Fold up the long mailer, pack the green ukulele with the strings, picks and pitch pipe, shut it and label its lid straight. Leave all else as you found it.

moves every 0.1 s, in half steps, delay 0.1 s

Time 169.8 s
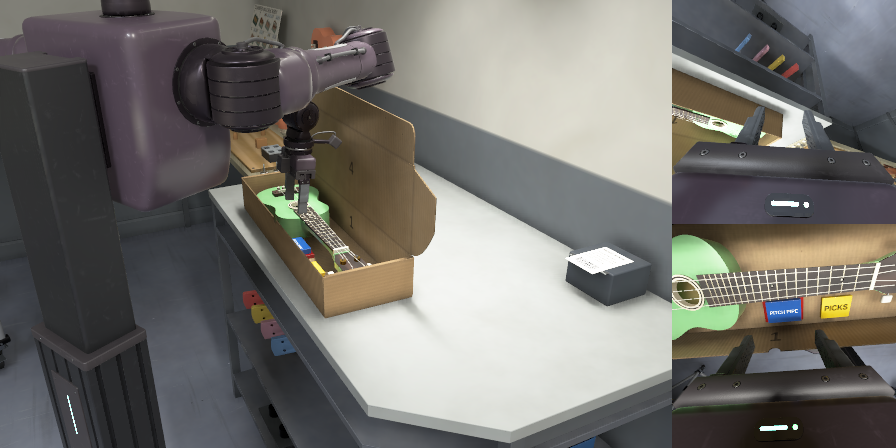C525 R472643583491599496537500407081e510549523 L396634610529588537422500562050e308549559

hold
B499504496
B498512489
B497520482
B496528475
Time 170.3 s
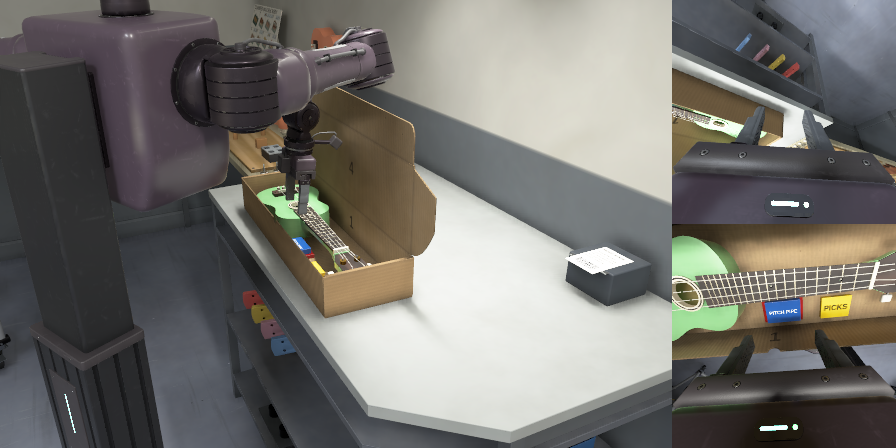C525 R472643583490599497535500406081e507549523 L396634611530588536423500564050e306549564

B494535469
B494541463
B493546459
B493550455
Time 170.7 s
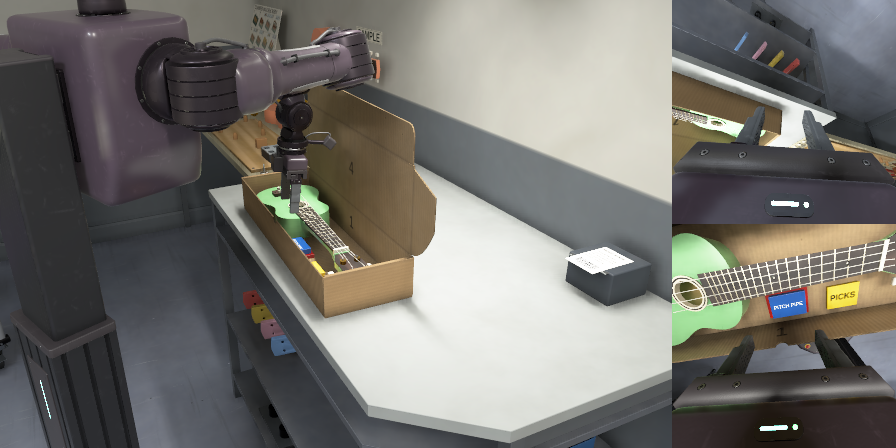C525 R467643585490599498526500403081e495549521 L394634621533588533430500571050e300549585

B493553452
B493555450
B492555450
B493554451
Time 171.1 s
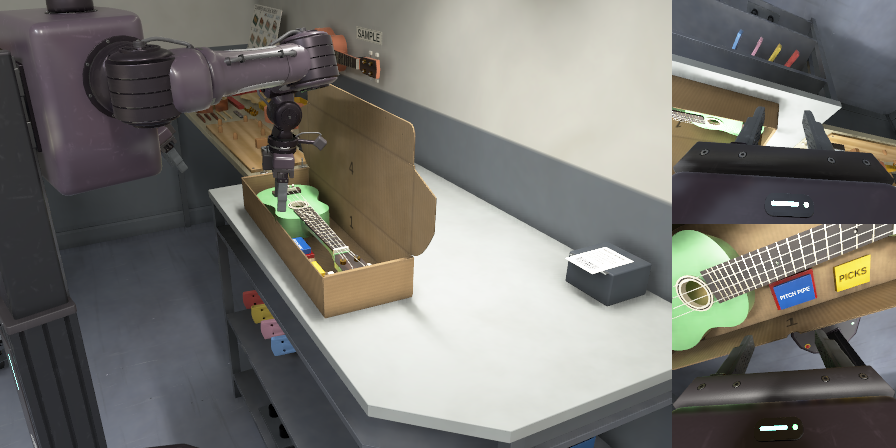C525 R461644589490599499511500401081e479549521 L395634635538588527441500581050e296549614

B493552453
B493549456
B494545460
B495539465
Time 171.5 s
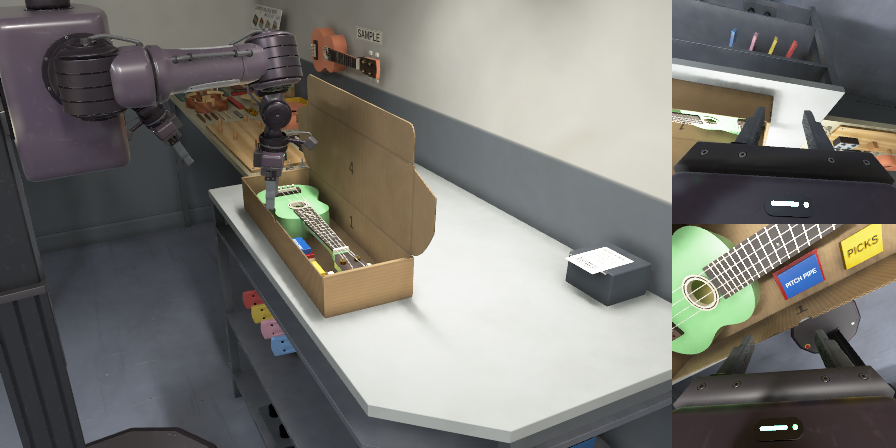C525 R456644593490599500496500400081e465549523 L397634648542588521454500589050e297549641

B495533470
B496526476
B497518483
B498510491
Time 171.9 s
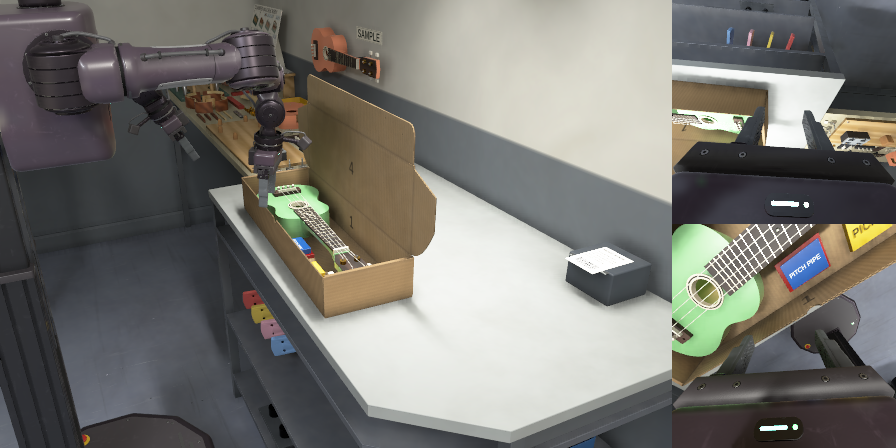C525 R454644596490599501488500401081e459549524 L399634656543588518461500592050e298549654

hold
hold
hold
hold
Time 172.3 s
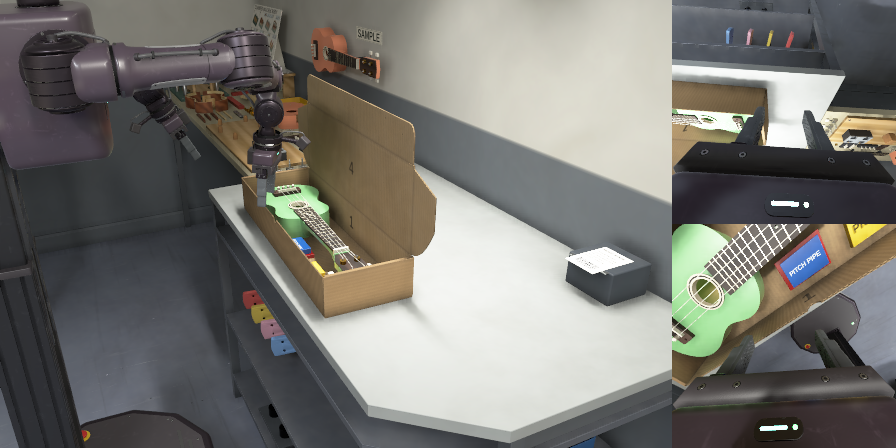C525 R454643596490599502487500401081e457549525 L400634657543588517463500593050e299549657

hold
hold
hold
hold
